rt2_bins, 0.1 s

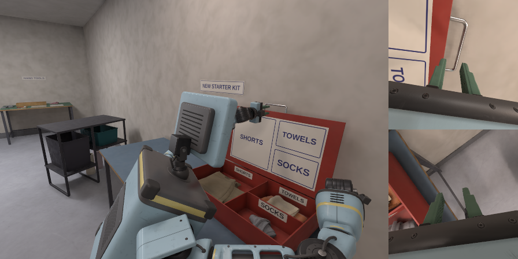R 687 -235 1014, 34 0 -94, 1 -100 1, 36. L 707 310 1384, 95 31 6, -4 -4 100, 28. Base. Camera -3 -650 1561, 27 93 -26, 96 -27 1

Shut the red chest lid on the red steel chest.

0 128 128 128 128 128 128 171 136 131 131 126 127 131 190 128 128 128
